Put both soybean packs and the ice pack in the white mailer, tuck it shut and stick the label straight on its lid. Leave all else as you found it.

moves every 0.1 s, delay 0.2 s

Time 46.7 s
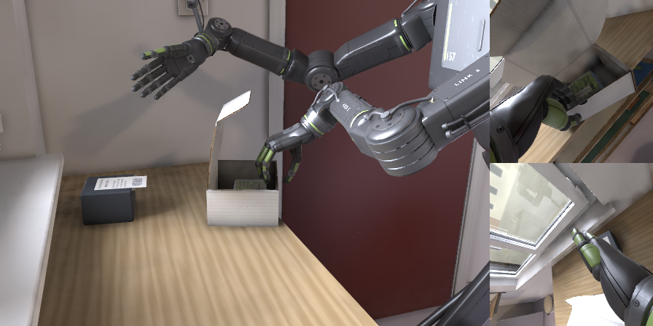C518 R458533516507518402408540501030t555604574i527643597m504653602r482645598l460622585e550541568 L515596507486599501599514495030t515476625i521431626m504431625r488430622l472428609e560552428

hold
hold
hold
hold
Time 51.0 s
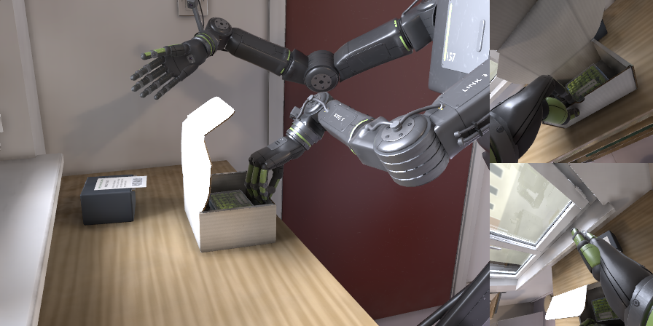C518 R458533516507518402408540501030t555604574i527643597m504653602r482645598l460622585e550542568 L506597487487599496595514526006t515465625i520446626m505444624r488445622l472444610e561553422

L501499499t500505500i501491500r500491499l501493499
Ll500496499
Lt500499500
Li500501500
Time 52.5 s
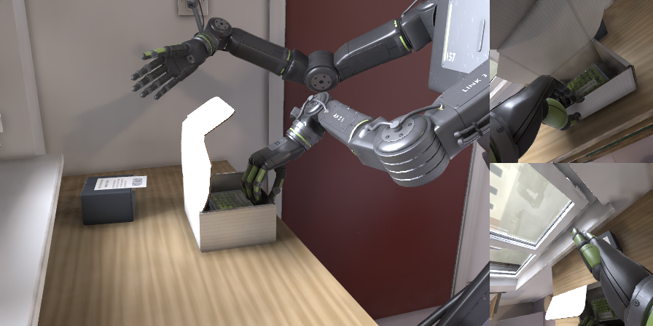C518 R458533516507518402408540501030t555604574i527643597m504653602r482645598l460622585e550542568 L506597487487599496595514526026t515474624i520433626m504433625r488433621l472430609e561553422

L503481499
L507476495500501500500
L512473490
R502501499 L517475483502501501500
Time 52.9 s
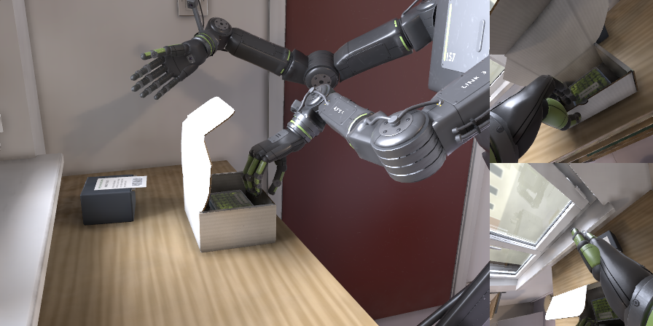C518 R458533516507518402408540501030t555604574i527643597m504653602r482645598l460622585e550542568 L507591487487599496596514526026t515474624i520433626m504433625r488433621l472430609e560551421

R502504499 L520478476505501500500e505496468
R503509499 L520484471509502500500e512499459
R503514499 L518488470513502501500e520502453
R503520499 L515492469517502500500e527503449
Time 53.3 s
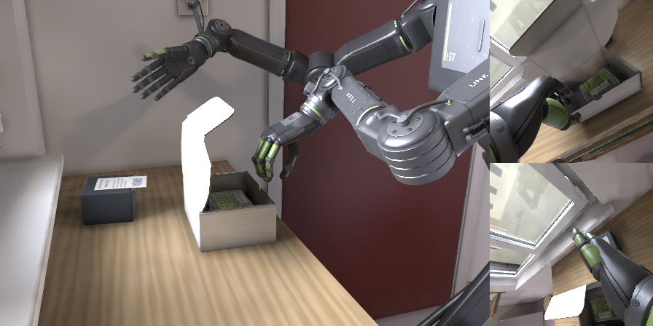C518 R458534516507518402408540501030t555604574i527643597m504653602r482645598l460622585e550543568 L514581479486599502596513525026t515474624i520433626m504433625r488433621l472430609e562549407

R503523499 L512494470518503500500e533501448
R503525500 L512496470519504501500e539498448
R503525500500501500500 L512495470519503501500
R503525500 L512495470519503501500
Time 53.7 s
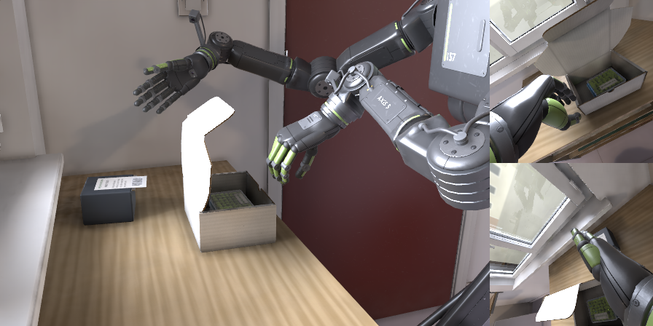C518 R459544516507518402408540500030t555604574i527643597m504653602r482645598l460622585e553547567 L520578467486595527597508523026t515474624i520433626m504433625r488433621l472430609e577550384

R503524500 L511496471519503501500
R503522501 L510496474517503501500
R502519501 L508496478515503501500
R502513500 L506497485511502500500
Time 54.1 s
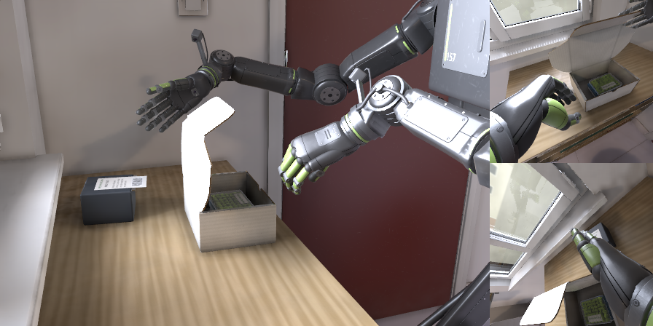C518 R460556516507518402408540501030t555604574i527643597m504653602r482645598l460622585e555552566 L525576455486583553598503520026t515474624i520433626m504433625r488433621l472430609e597544366

R502508500 L504498491506501500500
R501503501 L502499497503500500500
L501499500
hold
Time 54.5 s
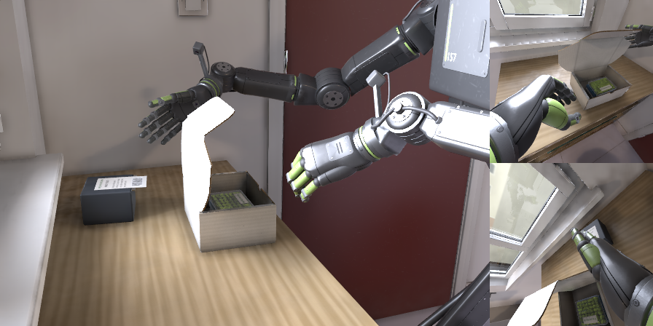C518 R460561516506518402409540501030t555604574i527643597m504653602r482645598l460622585e556553565 L527575449487575565598501518026t515474624i520433626m504433625r488433621l472430609e604539361

L501499500
hold
hold
hold
R501498501 L501499501
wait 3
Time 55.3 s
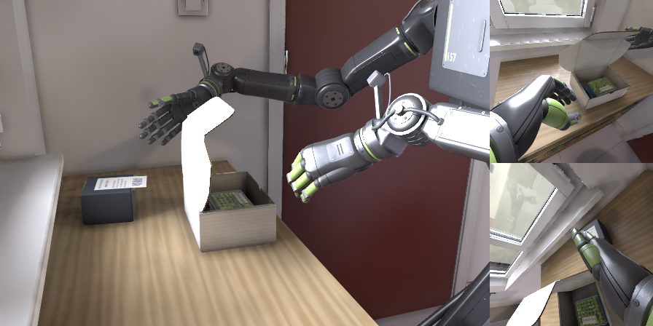C518 R460561516506518402408540501030t555604574i527643597m504653602r482645598l460622585e556553566 L527575449487575565598501518026t515474624i520433626m504433625r488433621l472430609e604539361

Lt504498500i501495500m499499500
Lt527487498i502475500m499488503r500494502l500499500
Lt546467485i503452492m499455502r499482503l497491500
Lt545450469i505437475m500437492r497453497l492474495
Lt520443458m501434474r496440483l490459485
Lt496453463r496448475l492462480
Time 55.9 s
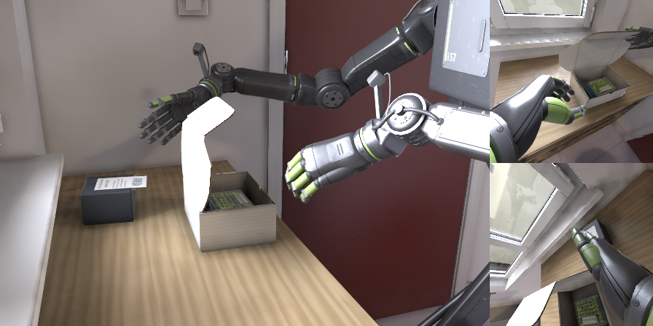C518 R460561516506518402408540501030t555604574i527643597m504653602r482645598l460622585e556553566 L527575449487575565598501518039t554452617i523395623m503402630r487419624l471424609e604539361

Lt490475479i501492492l496476483
Lt490490493i501494494m500493494r499488488l498490490
Lt493496499m500497498l499496495
L498499500502499500500t495498501i500498498m500499499r500498498l499498497
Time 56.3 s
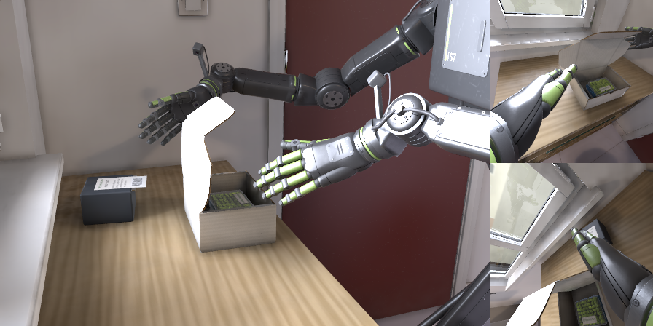C518 R460561516506518402408540501030t555604574i527643597m504653602r482645598l460622585e556553566 L527575449487575565598501518030t562399575i526360600m504349604r482358601l461380589e604539361

L492498499505497499500
L483496498509494498500t499499500
L475495496514491497500
L472495496516489496500t499499499e493507506
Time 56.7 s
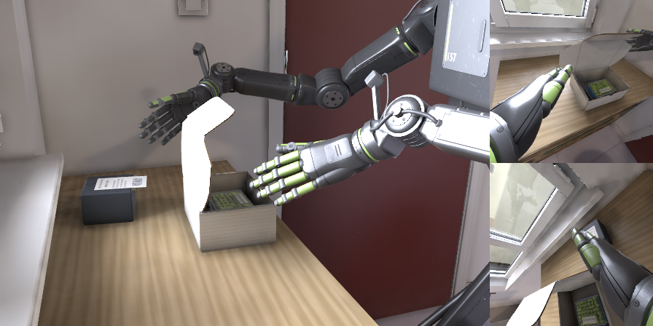C518 R460561516506518402408540501030t555604574i527643597m504653602r482645598l460622585e556553566 L524574449486571569598499521030t556397575i527356597m504347602r482355597l460378585e603540362

L471495496516489496500t498499500
L471494496516489497500t501500500
L471495496517488496500
L470493499516489496500t498500500
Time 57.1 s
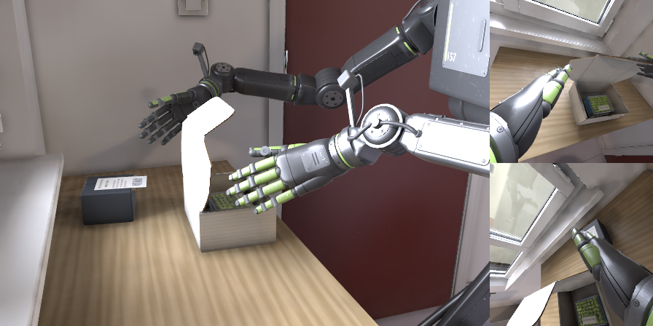C518 R460561516506518402409540501030t555604574i527643597m504653602r482645598l460622585e556553565 L511572447478554581593486535030t555396574i527356597m504347602r482355598l460377585e600544365

L467490504515490497500t497499500
L464488508514491498500t495498500
R501500501 L462487511512492498500t495498500e474512524
R501500500 L462485513511492498500t499500500e472509526
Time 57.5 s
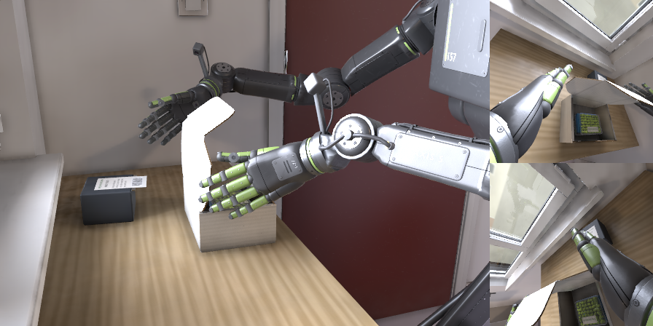C518 R460561516506518402408540501030t555604574i527643597m504653602r482645598l460622585e556553565 L496568448467535588585471543030t555396574i527356597m504347602r482355598l460377585e593551373

R502499499 L465485514511492499500t502501500e475510528
R504498496 L475489514509494499500t504501500
R506498492 L487494513
R509499490 L498497512501498500500
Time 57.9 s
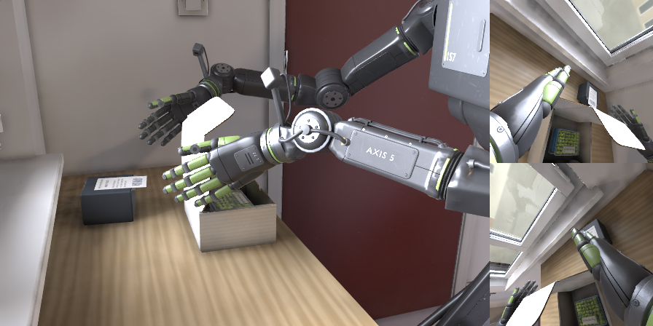C518 R460561516506518402408540501030t555604574i527643597m504653602r482645598l460622585e557553566 L479562454458520589580461546029t553395574i527356597m504347602r482355598l460377585e583555384

R512499490 L506498512t501501500
R516499493 L511499513
R519500495 L513499512t499500500
R519500497 L515500512t500499500l500501501
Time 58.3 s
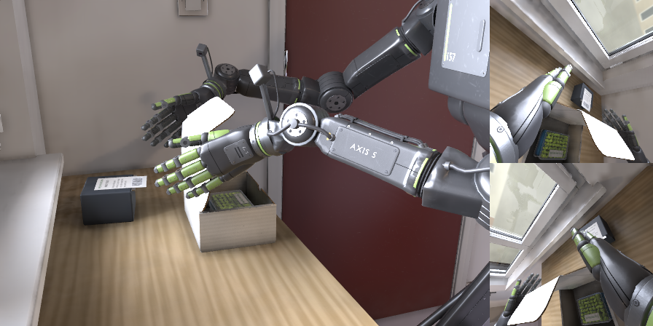C518 R464561512506518402408540501030t555604574i527643597m504653602r482645598l460622585e560557567 L478561460456518588578460547030t556396574i527356597m504347602r482355598l460377585e582558388

R518499497l500499501e512506509 L515500512
R516499496l500499501 L513499512
R512499495l500499502 L509498510t501500500l501501502
R507498495 L505498507t500500501
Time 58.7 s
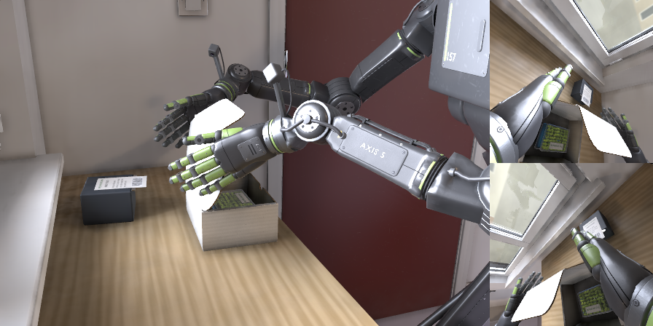C518 R471562512505519402408540503030t555604574i527643597m504653602r482645598l460624583e566560571 L484561464456519587578460548030t556396574i527356597m504347602r482355598l460377584e585561390

Lt499500500l501501502
Rl501498503 L501499502t501500500l500500501
Rl501497504 Lt500500499
Rl502497504 Lt499500500l500501501
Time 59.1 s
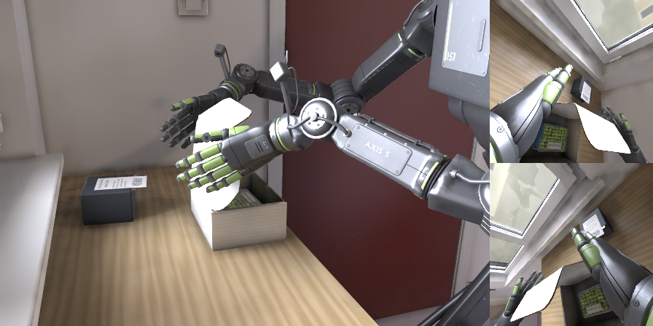C518 R473562512506519402408540503030t555604574i527643597m504653602r482645598l459625582e567561572 L485561465456519588578460548030t555396574i527356597m504347602r482355598l461378586e585562390

Rl502496505 Lt499500500l500502502
R503498496
R503498495498501499500l501497504 L501499503501498501500l500499499
R504498495497503499500 L501499503502495501500l500499499
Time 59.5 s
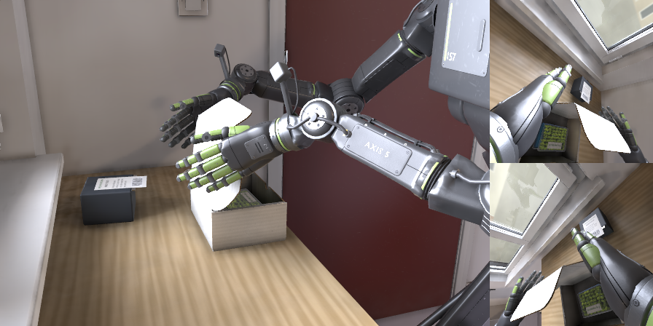C518 R473562512506519402408540502030t555604574i527643597m504653602r482645598l460623585e567561572 L486561465456519588578460548030t555396574i527356597m504347602r482355598l460379587e585562390

R506499494497505499500 L500499504503492500500l500499499
R508499493497506499500 L500499505503490500500e503514520
R509499492497507499500 L500499507503489501500
R510499491497507499500 L500500508503490501500
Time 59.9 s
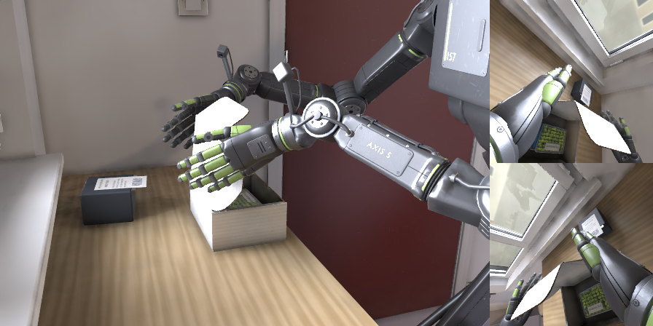C518 R474562511500517401409541507030t555604574i527643597m504653602r482645598l461622586e571563573 L485561466448518584573459554030t555396574i527356597m504347602r482355598l460378586e587567396

R511499490498506499500 L500500509502491501500l500501500
R511499488498505499500 L500500510502492501500
R511499487497504499500l500499501 L499500511502493501500l500499498
R510499486498503500500 L499500512502493501500
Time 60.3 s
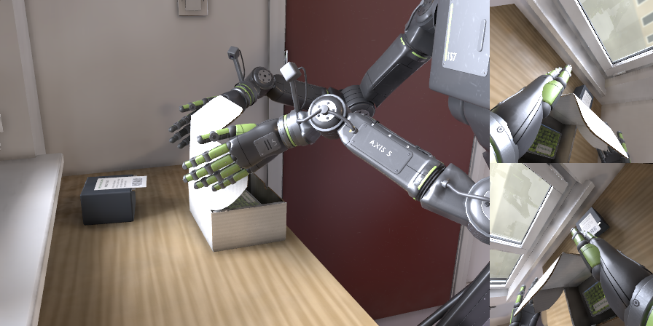C518 R478562508490515402411542516030t555604574i527643597m504653602r482645598l461622587e577567573 L485561469437516576565459563030t555396574i527356597m504347602r482355598l460379587e588572406

R509499485498503500500l499499501 L498499513502494501500l500499499
R508499485498503500500 L497499513502496501500
R507499484499502500500l499500500 L496499512501496500500e495500516
R506498483499502499500 L495499511500497500500e494499514
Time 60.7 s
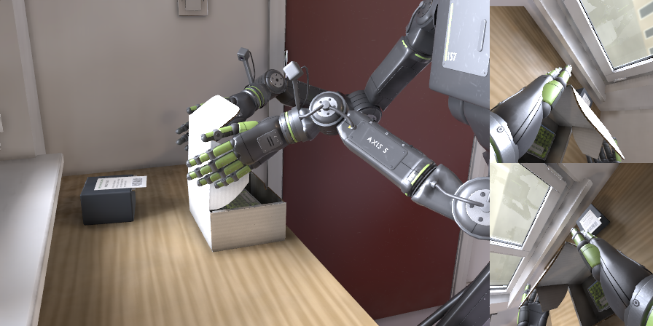C518 R482562503484513402412543520030t555604574i527643597m504653602r482645598l461622587e580570570 L484561474430513570559458568030t555396574i527356597m504347602r482355598l460377585e588575416

R504499486l499500500 L496498509501498501500l499500500e495500512
R503499489499500500500r501500500l499499501 L497498507l499500500
R503499492r500497503 L499498506
Rr500496505 L500499504l499502503
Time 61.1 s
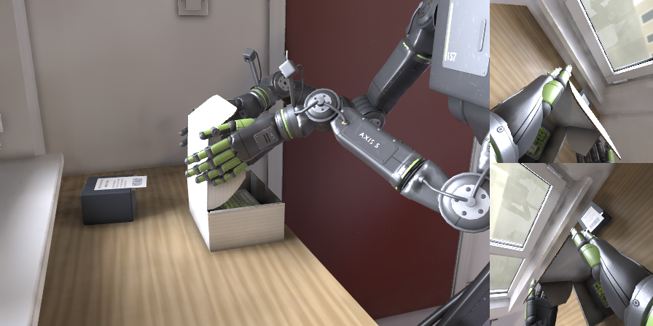C518 R483562498481513403413543523030t555604574i527643597m504653602r482648594l460623585e581572567 L481561477426514566556458571030t555396574i527356597m504347602r482355598l461374580e586575421

Rr500495506l499498501 L500499503502500501500l499504505
Ll499505506
hold
Rr500494507l500498502 L501499502r500502502l499506507
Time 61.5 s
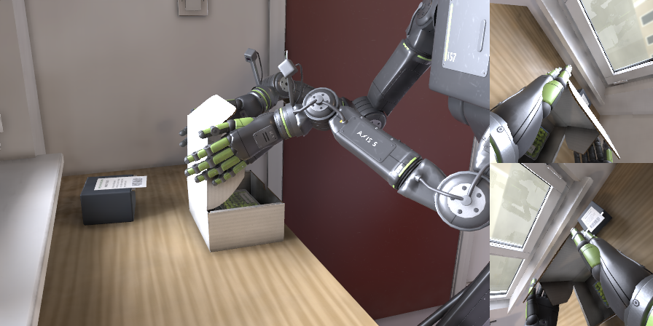C518 R483562498480514403412542524030t555604574i527643597m505654601r482648593l460623585e581572567 L481561478426514565555458572030t555396574i527356597m504347602r482354596l460373579e586575422

R501499498m499498502r500493508 L501498500l498506508
R499498502r500492508 L502498496l498506508
R497497507r500492508 L503497492l499507508
R495496511m500501500r500493507 L504496489502502500500r500499500l500508509
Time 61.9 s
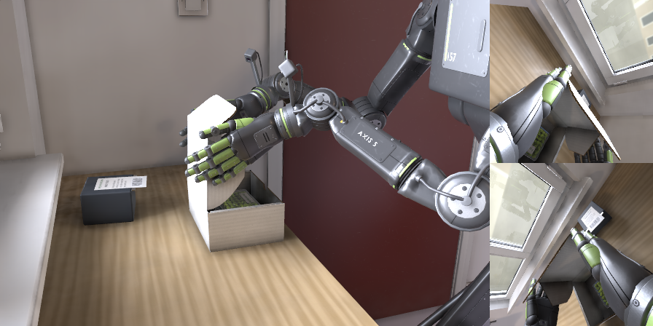C518 R483562498480513403413542523030t555604574i527643597m504653602r482647595l460622585e581572567 L481561477426514565555458572030t555396574i527356597m504347602r482356598l460374581e586575421

R495492509499497498500l501499502 L508493492502505499500l500506506
R496488505500495497500r500500501 L512489497502507498500l501504504
R498487501501495497500r500504497l501499501 L513487501501508498500r500499499l501503503
R500487497501495498500r500504496l500501500 L513487504501508498500r500498498l501502502e495493485
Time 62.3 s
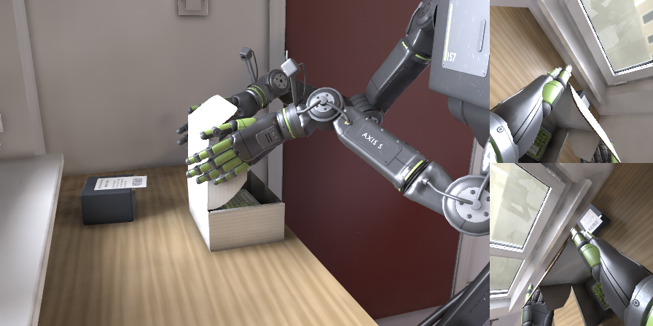C518 R481560502484513402413545520030t555604574i527643597m504654602r482639602l460622586e577569570 L484559474429514569558456568030t555396574i527356597m504347602r482355598l459381589e587574415

R502490491500496498500r500503497 L508491509501506498500
R504494487r500502498 L501495512l501501501
R504497486498502499500l500499501 L497496513503498501500l501501501
R503496487495505499500 L496495512506495502500l502501501
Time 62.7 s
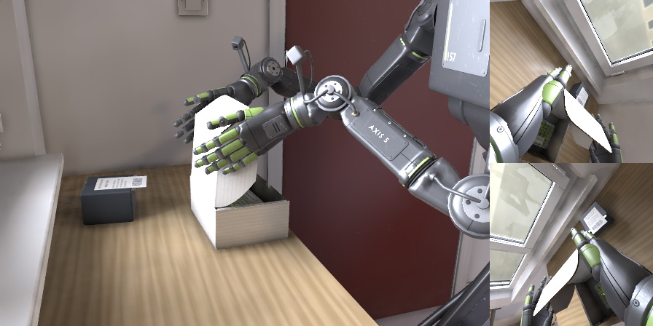C518 R481555500490515402413547516030t555604574i527643597m504654602r482644598l459625582e573566570 L488555476436516575563453563030t555396574i527356597m504347602r482354597l459380588e585572412

R503496488494505498500r500499502 L496496509506495502500
R503496489494504498500m501497503l501496505 L497496507506496502500r500501500
R503497490495502499500 L498497506505498501500l501505506
Rm500498501r500494507l501495506 L500498506504500501500r499503503
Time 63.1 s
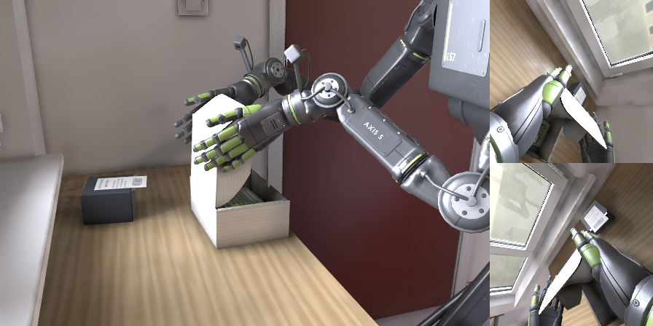C518 R480554498483511402415549521030t555604574i527643597m504654602r482650591l459627580e575569567 L486554479431512571558451565030t555396574i527356597m504347602r483352595l460375582e585574419

R504498492497499499500m500501498r499493508l501494507 Lr498504504
R504498492m499502497r499493509 Lr498503503l501506507
Rr499493508l500494507 L500498506r498503503l501506507
Rm500501500r498492509 Lr497502502l501506508
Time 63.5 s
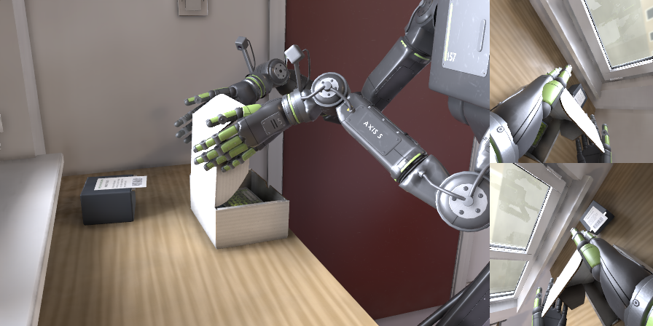C518 R480554497480510403416549522029t555604574i527643597m505653602r483649591l460625582e575569566 L486554479429511570557450566030t555396574i527356597m504347602r484353596l460375582e586574420

Rm500500501r498491510l500494506 Lr497504503l501507508
Rl501494507 Lr497503501
Rm500500499r498491511 Lr497504502
Rm500500499l501495506 Lr497501499
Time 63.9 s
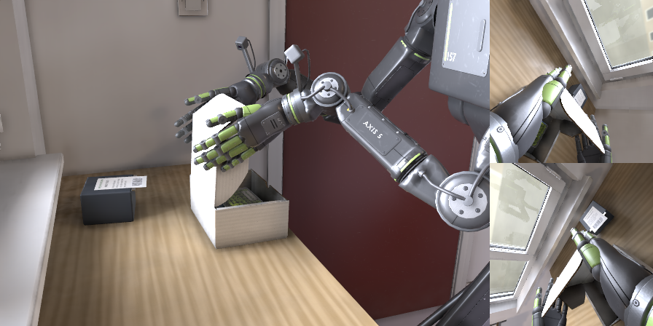C518 R480554498480510403416549522030t555604574i527643597m504655601r483648592l460622585e575569566 L486554479429511569557451566030t555396574i527356597m504347602r483354597l460376584e585574420

Rm500499500r498491511l501496504 Lr498502500
Rm500499501r498489512 Lr498502501l501507508
Rr498488512l501497503 Ll501507508
Rl501498502
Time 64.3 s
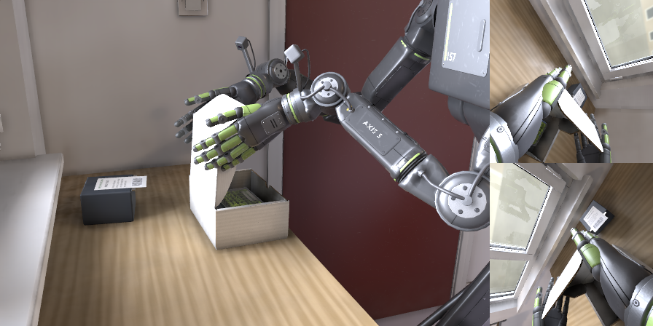C518 R480554497480510402416549522030t555604574i527643597m504653601r483647595l460620588e575569566 L486554479429511570557450566030t555396574i527356597m504347602r482355594l460376584e585574421

Rr497489511l501499501 Lr498503504l502506506
Lr498503505
Rl502500500 Ll503505504
Rr497490510l502501500 Lr498504507
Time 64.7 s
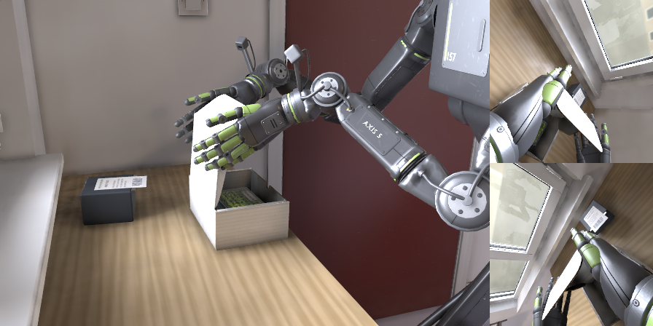C518 R480554497480510402416549522030t555604574i527643597m504653602r483644598l460620588e575569566 L486554479429511570557450565030t555396574i527356597m504346602r482353592l459380589e585574421

Rl502501499 Ll503503502
Rr497490510 Ll503502501
Rl501500500 Ll503500500
Rr497490510 Lr498508510
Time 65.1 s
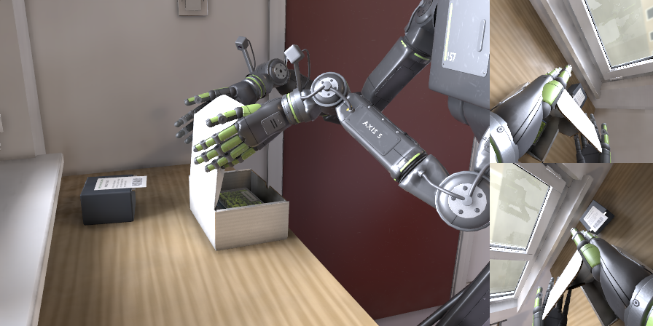C518 R480554497480510402416550522030t555604574i527643597m504653602r483645597l461622587e575569566 L486554479429511570557450566030t555396574i527356597m504347602r482350591l460382590e585574421

Rl501501498 Ll503499500
Rl501501498 Lr497510512l503499499
Ll502498499
R505499493497498500500l500501497 L502499505502501503500r497511513l502498498
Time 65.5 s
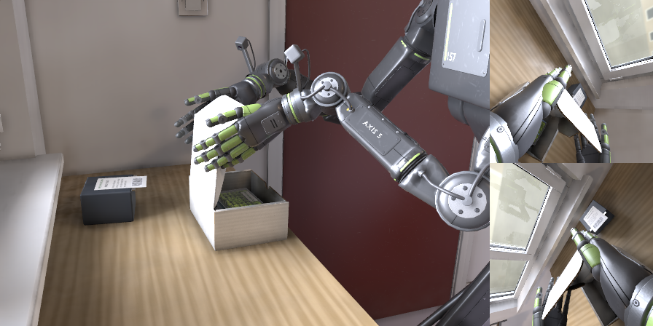C518 R480554497480510402416550522030t555604574i527643597m504653602r482645597l461622587e575569566 L486554479429511570557450566030t555396574i527356597m504347602r483350591l461381589e585574421

R508500494496498502500l500501497e506503502 L505500506501501505500r497512514
R513503496495498506500l500501497 L510503508501502508500r497513515l502498498
R519506498493498510500l501501496 L515506510500502512500r497514515
R522509499492498512500l501502495 L519508512498502514500r497515515e525511500
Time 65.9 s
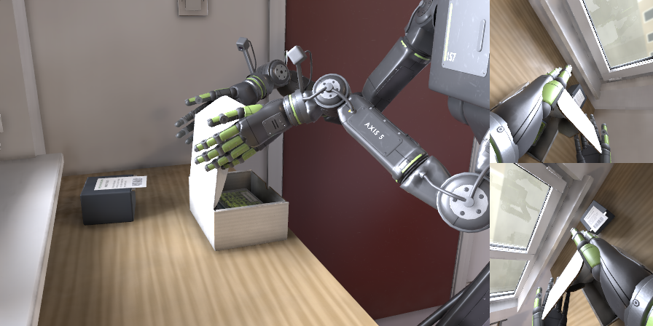C518 R481555498480509402414547521030t555604574i527643597m504653602r482645597l460622587e578570568 L487554479428509569558453567030t555396574i527356597m504347602r483351593l461380587e589576421

R524511499492498513500r498489511l501500497 L521510514498502515500r497515515l501499499e527511501
R524512499493498512500l500503495 L521511514498503514500r497514514l500498499
R523513499495498509500l500500499 L520513514498503511500
R520513498497498506500l500500501 L518513514499503507500
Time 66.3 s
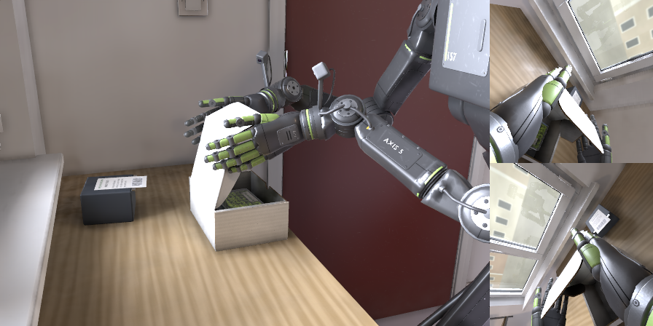C518 R489559500480499402406530519030t555604574i527643597m504653602r482646596l460624581e591574572 L495558482427501569565471570030t555396574i527356597m504347602r483355597l462377585e600581420

R518513497498497503500l500498503 L516513514500504503500
R517513496500496501500r497489511l500498503 L514513514500504501500r496512511l499501501
R517514495501496500500r497489511l500498503 L513514513500504500500
R515512494501496499500l500498503 L511513512500504499500r495511510
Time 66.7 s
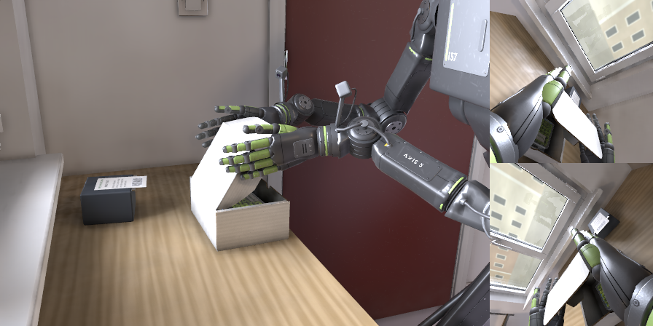C518 R496564503480497402404520519030t555604574i527643597m504653602r483645597l460625581e598574576 L502564484428500569568481571030t555396574i527356597m504347602r484356599l461375583e608583422

R512509494501496499500l500498503 L509510511501504499500r495510509e504501499
R509505493r497489511l501498504 L506507510r495509508l500502502
R506502492 L503503508503503500500r495508507
hold
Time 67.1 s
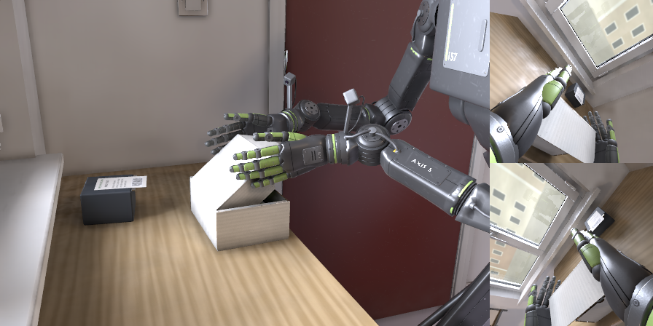C518 R501569504482502402403518519030t555604574i527643597m504653602r482644598l459624582e602574578 L506569487429505570569483571030t555396574i527356597m504347602r483358601l459375583e611584422

Rr498490510 Lr495505505l502503503
Rl502497504 Lr495505504
Lr495504504l503502503
Rr499491509l502496504 Lr495505505l503502503
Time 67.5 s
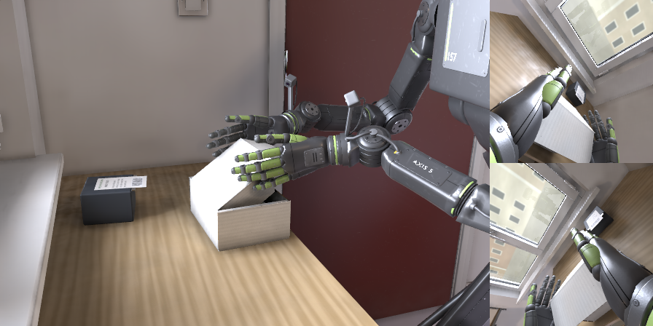C518 R501570504482502402403518518030t555604574i527643597m504653602r481644598l459624583e602574578 L507569487429505570569483571030t555396574i527356597m504347602r483358601l458376582e611584422

Rl502497504 Lr495504504
Rl502497504 Lr495504504l503503504
Ll504503504
Lr495504504
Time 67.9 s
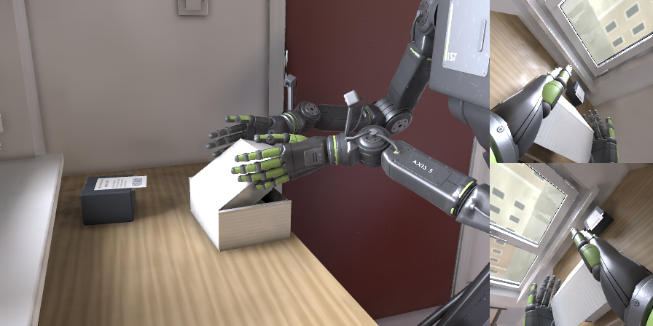C518 R501570504482502402403518518030t555604574i527643597m504653602r481644598l459623585e602574578 L507569488429505570569483570030t555396574i527356597m504347602r483357599l458376583e611584422

Rr500492508l502498502 Lr495504504l504503504
Lr495504504
Rl503498502 Lr495504504l504503505
Rl503498503 Lr495503504
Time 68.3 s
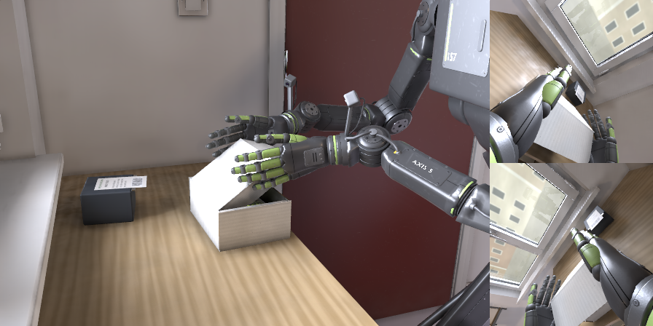C518 R501570504482502402403518518030t555604574i527643597m504653602r482644598l460623585e602574578 L507569488429505571569483570030t555396574i527356597m504347602r482356599l459376583e611584422

Ll504504505
Lr495504504l504504505
Rr498493508 Lr495507507
Ll503502503
